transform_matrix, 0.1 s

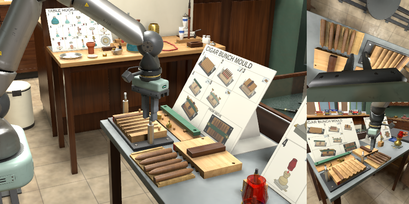R 489 -166 136, 0 0 -100, -42 91 0, 22. Camera 42 -1221 612, 37 86 -35, 92 -40 0
matrix: -0.908 -0.419 -0.002 0.489 -0.419 0.908 0.002 -0.166 0.001 0.002 -1.000 0.136; gripper: 0.022

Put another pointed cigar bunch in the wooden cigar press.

matrix: -0.991 -0.136 -0.001 0.487 -0.136 0.991 0.002 -0.193 0.001 0.002 -1.000 0.111
